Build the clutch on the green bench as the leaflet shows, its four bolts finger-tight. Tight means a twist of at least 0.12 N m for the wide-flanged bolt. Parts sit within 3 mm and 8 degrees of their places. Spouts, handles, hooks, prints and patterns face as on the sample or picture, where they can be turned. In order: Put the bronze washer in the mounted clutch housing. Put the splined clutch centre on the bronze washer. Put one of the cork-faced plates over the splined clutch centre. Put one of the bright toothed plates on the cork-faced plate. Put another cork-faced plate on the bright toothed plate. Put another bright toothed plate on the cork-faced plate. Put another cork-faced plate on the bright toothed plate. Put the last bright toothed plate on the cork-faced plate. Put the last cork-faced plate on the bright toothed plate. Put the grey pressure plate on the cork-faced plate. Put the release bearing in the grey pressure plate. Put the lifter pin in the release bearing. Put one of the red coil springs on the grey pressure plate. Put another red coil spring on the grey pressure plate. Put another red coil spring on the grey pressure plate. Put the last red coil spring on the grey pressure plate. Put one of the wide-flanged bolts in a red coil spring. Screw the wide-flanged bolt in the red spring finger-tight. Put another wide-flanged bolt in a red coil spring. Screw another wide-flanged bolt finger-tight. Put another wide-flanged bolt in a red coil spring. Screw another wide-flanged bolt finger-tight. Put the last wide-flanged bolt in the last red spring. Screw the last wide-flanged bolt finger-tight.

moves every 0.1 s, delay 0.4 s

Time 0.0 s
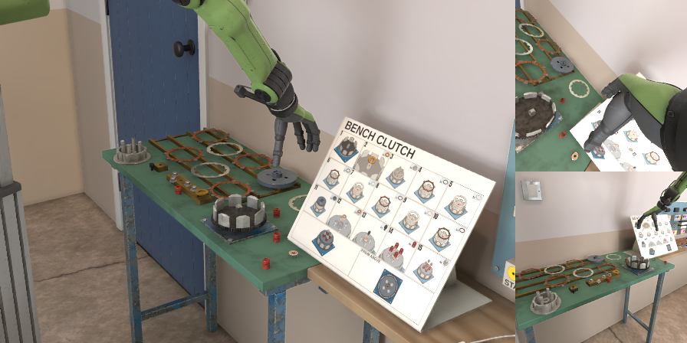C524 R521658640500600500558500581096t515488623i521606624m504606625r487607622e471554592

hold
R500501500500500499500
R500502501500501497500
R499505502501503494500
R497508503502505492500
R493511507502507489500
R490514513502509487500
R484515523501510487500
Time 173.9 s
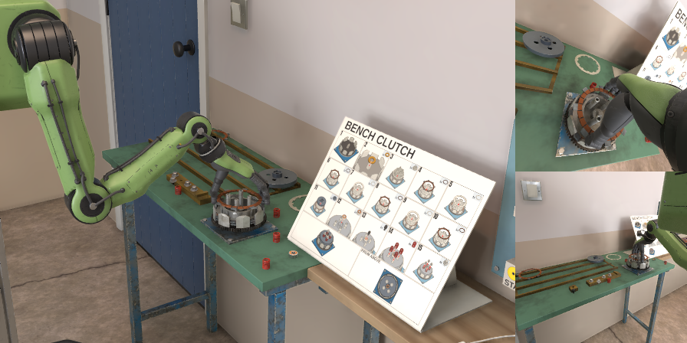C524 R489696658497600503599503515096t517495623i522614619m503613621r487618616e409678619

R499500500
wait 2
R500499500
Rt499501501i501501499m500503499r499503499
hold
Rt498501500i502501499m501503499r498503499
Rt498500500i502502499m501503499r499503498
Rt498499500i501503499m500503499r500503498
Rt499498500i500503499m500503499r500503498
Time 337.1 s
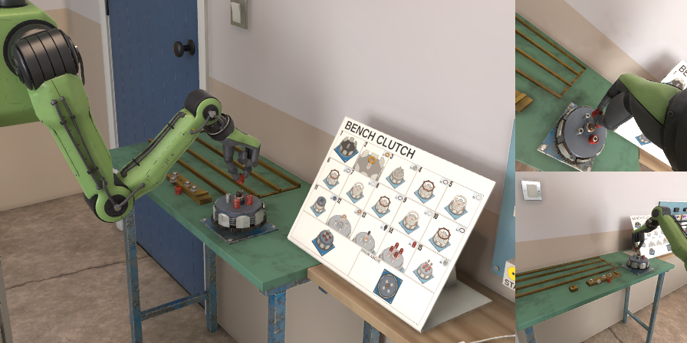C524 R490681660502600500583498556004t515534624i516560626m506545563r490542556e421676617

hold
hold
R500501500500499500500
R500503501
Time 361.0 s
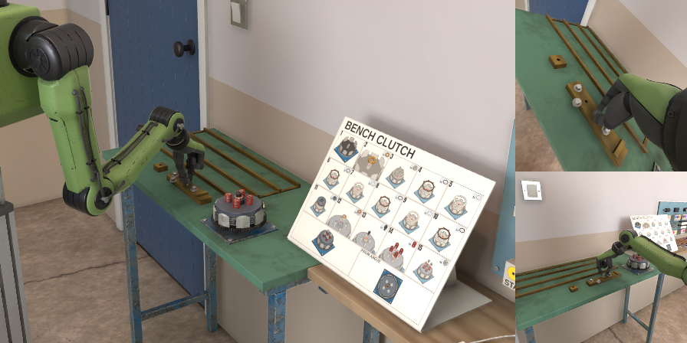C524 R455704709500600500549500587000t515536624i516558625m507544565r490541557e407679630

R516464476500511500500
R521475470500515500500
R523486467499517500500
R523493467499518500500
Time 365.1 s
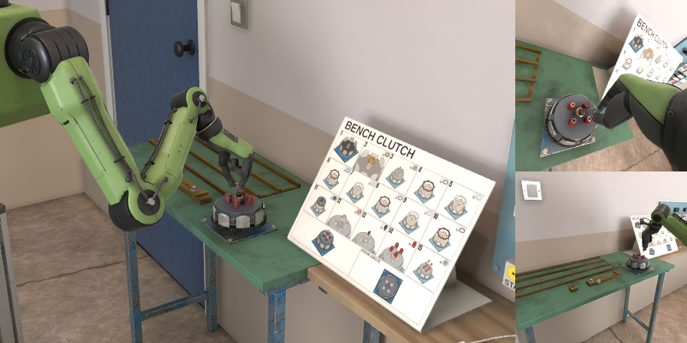C524 R490681650500600499600500499001t517535624i516559625m507545563r490543556e441668590

R500505500
R500505500500499500500
R500506500
R499506500500499500500
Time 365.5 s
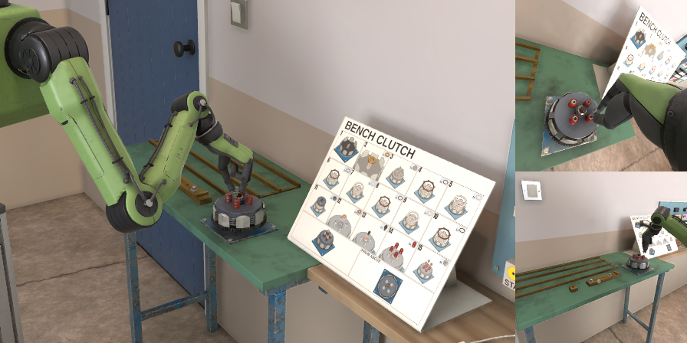C524 R490684650498600500600502497001t517535624i516559625m507544566r490542559e439669589

R499506500500499500500
R500506500500498500500
R500504500
Rt499504499i501496499m500500501
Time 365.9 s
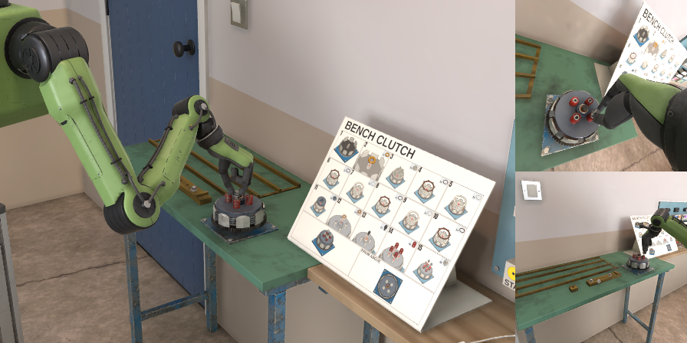C524 R490686650498600500600502498001t517535624i516559625m507544566r490542559e438669589

hold
hold
Rt500502499i500498499
R500501501500499499500t501500500i499500500m500500499
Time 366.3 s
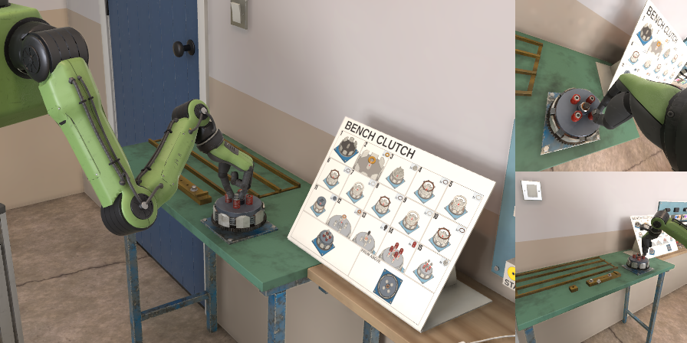C524 R490688650498600500600502500001t516535624i516559625m507544566r490542559e437669588

R501500500500497498500t500498500i499502500
R501499500500494496500t500497500i499503500
R502499499500492495500t500496500i500504500
R502499499501492495500t500492500i500508500m500500502r500499502
R502499499501493495500t500486500i500513500m500499505r500499504
R502499500501493495500t499489500r500499505
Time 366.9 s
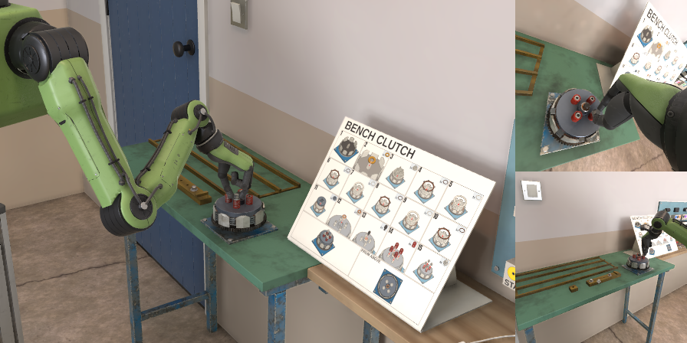C524 R490688650500600500600500503004t516533624i516560625m507544566r490542559e437669587

R501499500501493495500t499494500m499500505r500499504
R501499499501493495500m499500504r500500503
R502499499501493495500r500500502
R502499499501493495500
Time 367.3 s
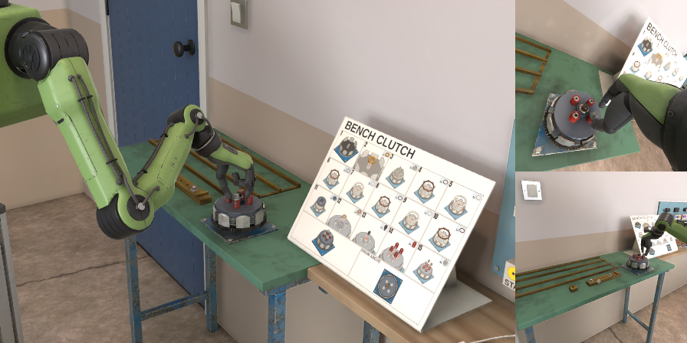C524 R491688649508600501599492514020t516522624i515571625m507543569r490541562e436667581

R502499499502493495500
R502499499502494495500
R506499500
R510499502500501499500
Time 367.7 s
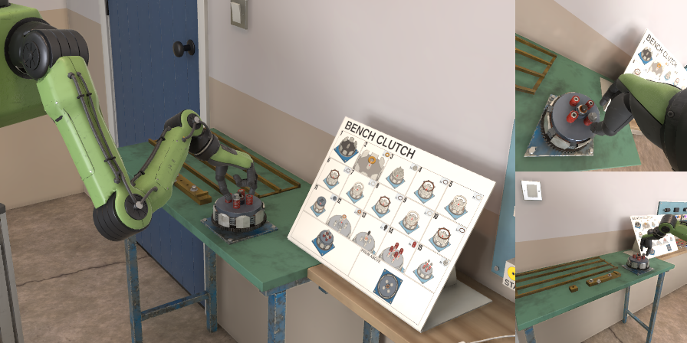C524 R492687649515599503596485524026t515518624i515575625m506543574r490540566e436665575

R506499507500500500500
R499500511500497500500
R496500514500495500500
R496499513500496500500t504503500
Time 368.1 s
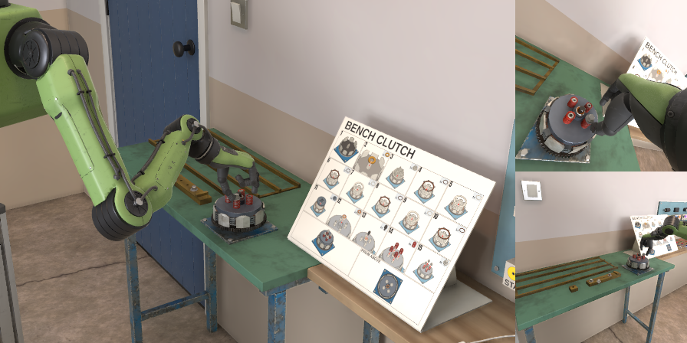C524 R494687649520598506593479530026t515518624i515575625m506543574r490540566e437661569

R494500507501497500500t506505500
R493500498t506507500
R496500488500502500500
R502500483500505500500t499500500
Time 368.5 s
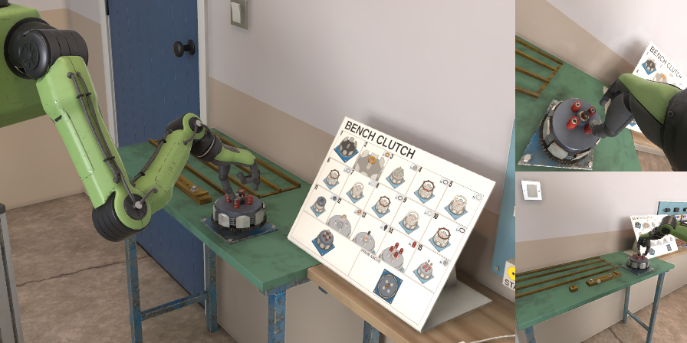C524 R494687653520598507592479534030t511514624i515575625m506543574r490540566e436664574

R509500489500505500500
R512500498500504500500
R506500506500501500500
R499500510500497500500
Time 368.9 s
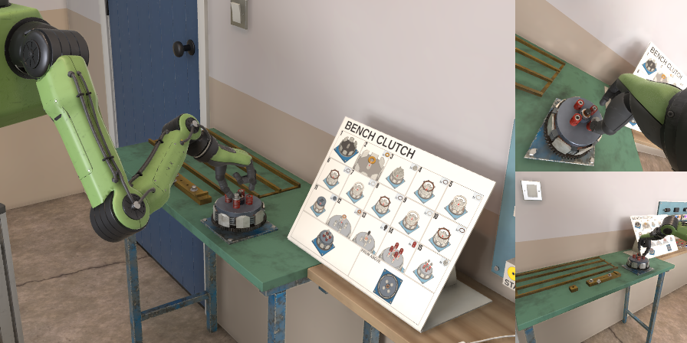C524 R492687651520598507592479533023t517521624i515575625m506543574r490540566e435664572

R496499513500496500500
R496499514500496500500
R493500508500497500500t508502501
R492500499t509505500
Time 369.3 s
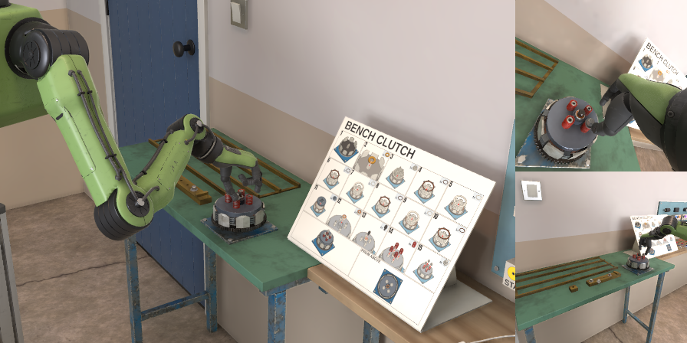C524 R495687651520598506593479530025t512519624i515575625m506543574r490540566e438662571

R497500488500501500500
R503500483500504500500t500501500
R509500488501505500500t498500500
R511500497500505500500
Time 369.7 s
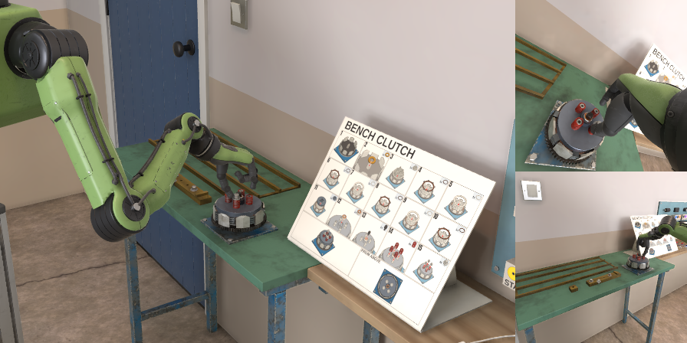C524 R492687654519598507591479535027t515517625i515575625m506543574r490540566e435665575

R506499506500501500500
R499499511500497500500t499499500
R496500514500495500500t501500500
R496500514500495500500t505500500
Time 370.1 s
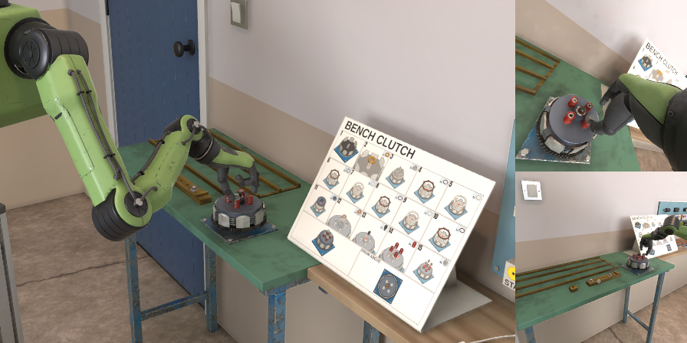C524 R494687649520598507593479530025t516519624i515575625m506543574r490540566e437661569

R494500508t508502500
R493500498t508505500
R496500488500502500500
R502499483500504500500t499501500
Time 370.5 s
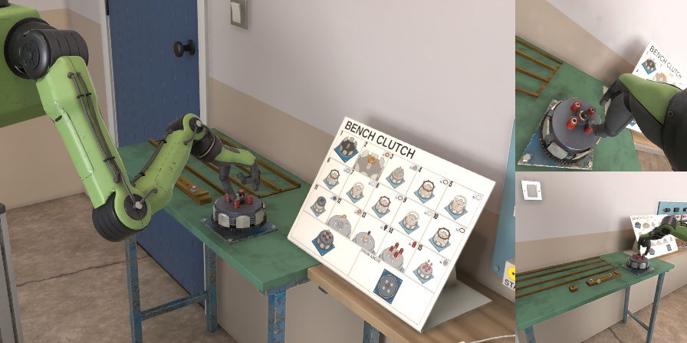C524 R494687653520598507592479534029t509515624i515575625m506543574r490540566e436664574

R509499489500505500500
R512500498500504500500
R506500506500501500500
R499500510500497500500
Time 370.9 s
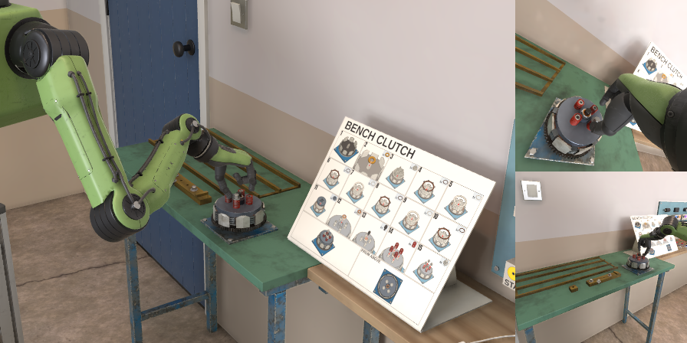C524 R492687651520598507592479534025t517519624i515575625m506543574r490540566e435664572

R496499513500495500500
R496499514501496500500t505501501
R493500508501497500500t507502501
R492500499t508505501
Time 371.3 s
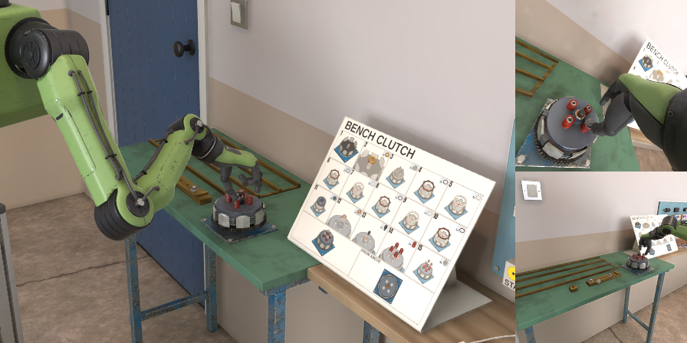C524 R495687651520598506593479530026t512518624i515575625m506543574r490540566e438662572

R497500488500501500500t504505500
R503500483500505500500t500501500
R509500488500506500500t498500499
R511500498500504500500
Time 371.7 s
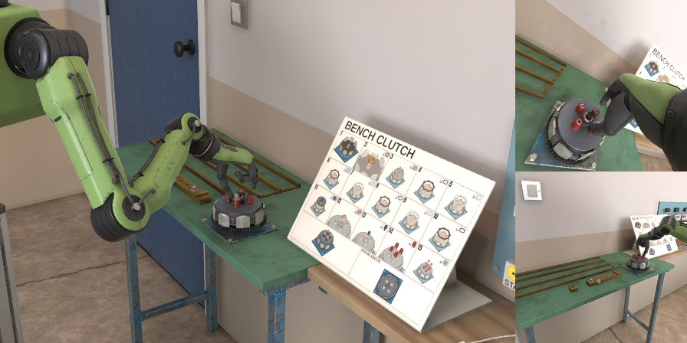C524 R492687654520598507591479535027t515517625i515575625m506543574r490540566e435665575

R506499507500500500500t499499500
R499499511500497500500
R496499513500496500500
R496500513500496500500
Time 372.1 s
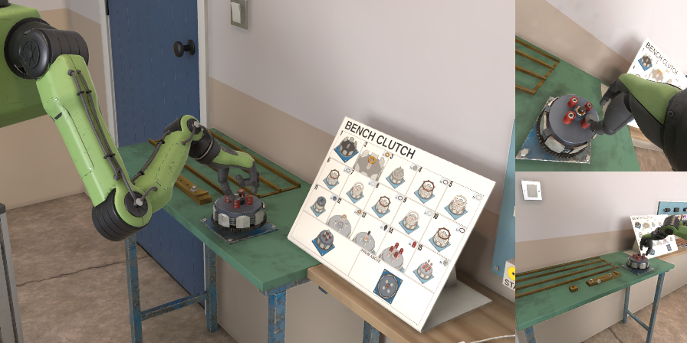C524 R494687649520598506593479530025t516519624i515575625m506543574r490540566e437661570

R494500507500497500500t507504500
R492500499t507506500
R496500488500501500500t504505500
R503500483501504500500t500501500
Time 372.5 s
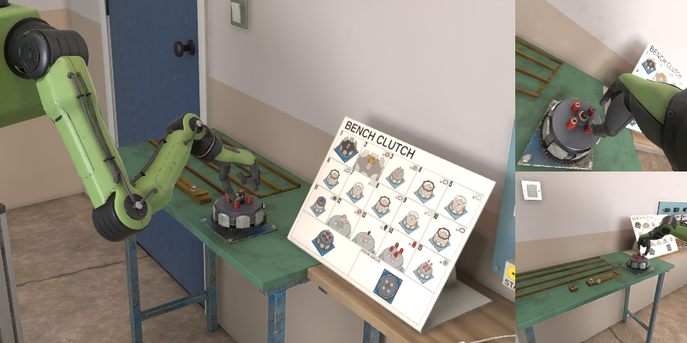C524 R494687653520598507592479533029t510515624i515575625m506543574r490540566e436664574

R509500488501505500500t498499500
R512500497500505500500
R509499501
hold
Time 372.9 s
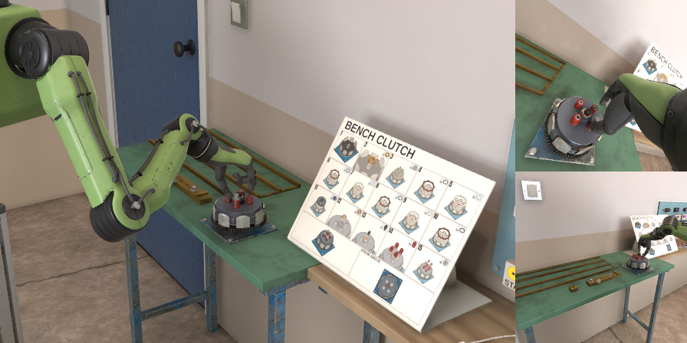C524 R492687651520598507592479534024t517520624i515575625m506543574r490540566e435664572

hold
R500500500
hold
R499500503500499500500
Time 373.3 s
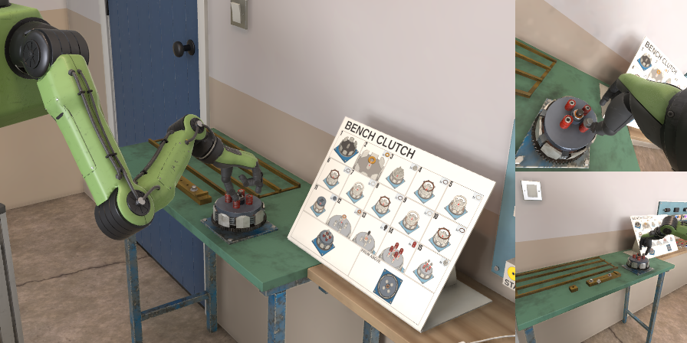C524 R496687650520598506594479529026t515518624i515575625m506543574r490540566e438661571

R496500508500497500500
R495499512500496500500
R496499515500495500500t503500500
R495500511500496500500t507501500
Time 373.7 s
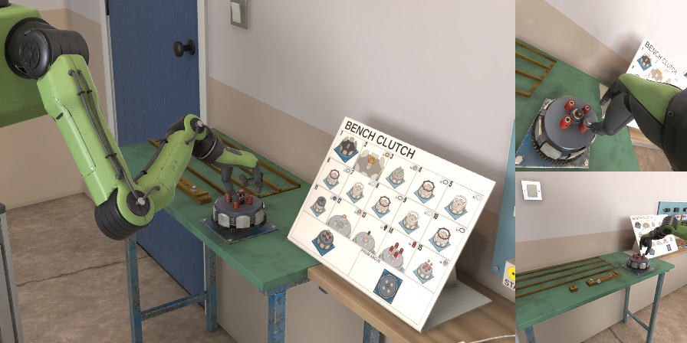C524 R496687649520598506593479529026t515518624i515575625m506543574r490540566e438661571

R492500503501497500500
R494500493501500500500t506506500
R500500484500504500500t501502500
R506500485500506500500t499500500
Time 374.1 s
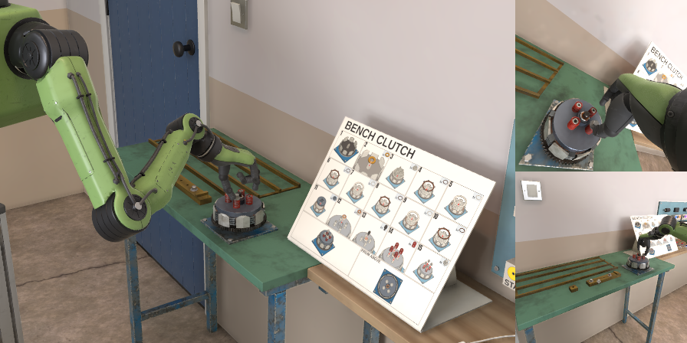C524 R494687654520598507592479534030t510514624i515575625m506543574r490540566e436665574

R511500493500505500500
R509500503
R502500509500499500500t499500500
R497500512500496500500
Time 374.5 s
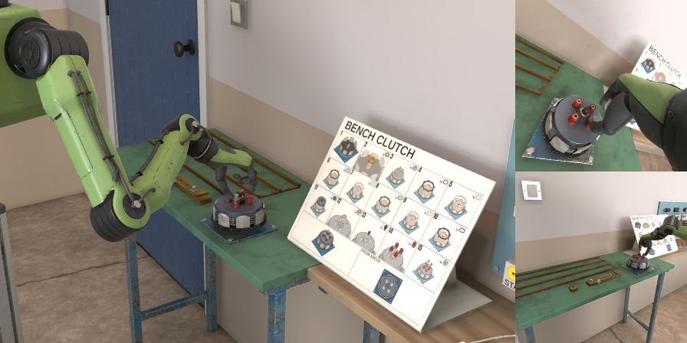C524 R493687650520598507592479532025t517519624i515575625m506543574r490540566e436663571

R496499514500495500500
R495499511500496500500t506502501
R493500503500497500500t508504500
R494500493500500500500t506506500
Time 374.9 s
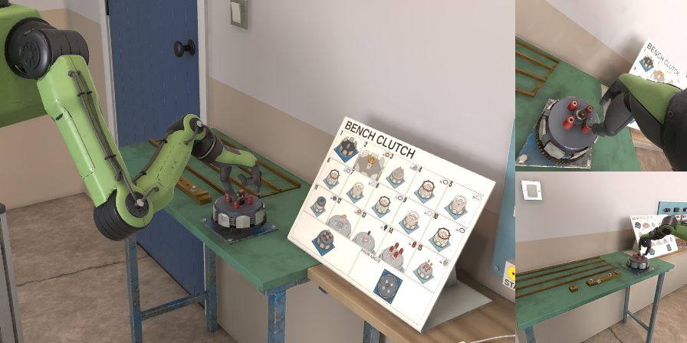C524 R495687651520598506593479531026t511518624i515575625m506543574r490540566e437663572

R499500484501503500500t501502500
R506500485501505500500t499500500
R511500493500505500500t498499500
R510500503
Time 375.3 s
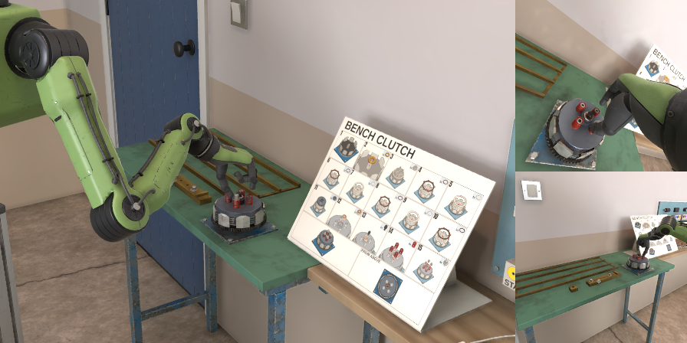C524 R492687654520598507591479536026t516518624i515575625m506543574r490540566e435665575

R503499509500499500500
R497499512500496500500
R496499514500495500500
R495500511500496500500t506502500
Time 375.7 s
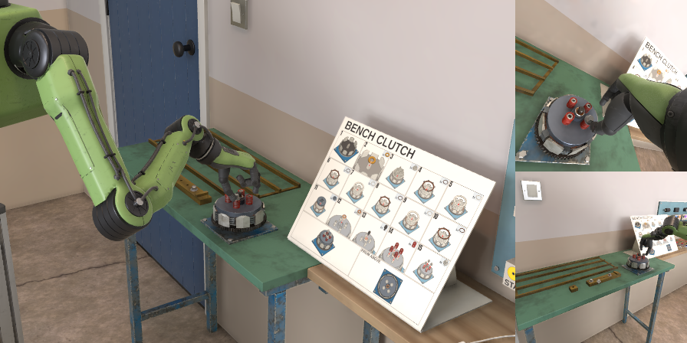C524 R495687649520598506593479530025t516519624i515575625m506543574r490540566e437661570

R492500504500497500500t509505500
R494500494500500500500t507506500
R499500484501503500500t502503500
R506500484501505500500t498500500
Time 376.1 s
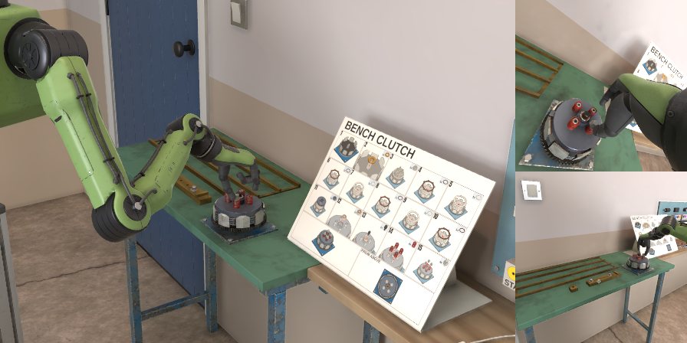C524 R494687653520598507592479534030t509514624i515575625m506543574r490540566e436665574

R511500493500505500500
R510500503t498499500
R502499509500499500500
R496499512500496500500
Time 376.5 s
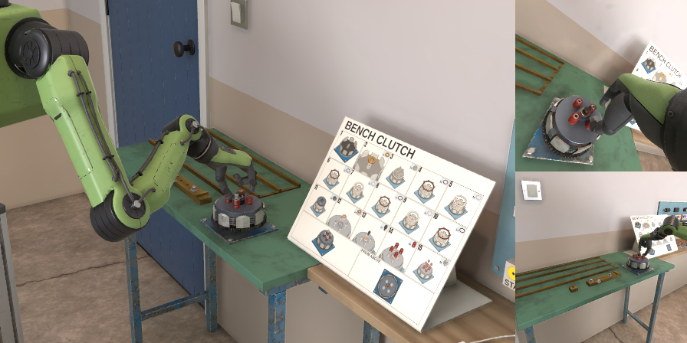C524 R492687650520598507592479533024t517520624i515575625m506543574r490540566e436663571

R496499514500495500500
R495499511500496500500t507501500
R492500504500497500500t508504500
R494500493500500500500t507506500
